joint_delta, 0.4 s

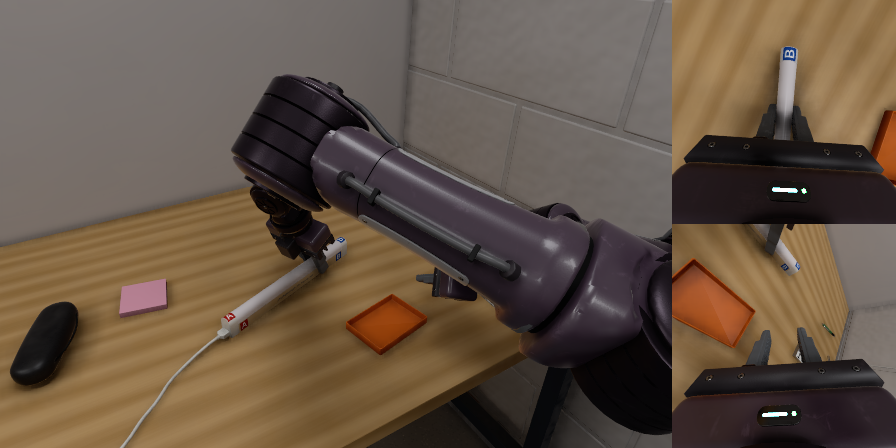R joints 49 -7 -71 97 -29 -103 30, 470 176 93, 80 2 -60, 57 -35 74, 38. L joints -62 138 32 75 -29 37 79, 631 316 19, 22 -34 -91, -84 -54 0, 21. Torso joints 606. Camera -73 512 541, 81 -27 -51, -32 -95 -1

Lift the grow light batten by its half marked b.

R559503448509473541496500 L567503501521456531513479
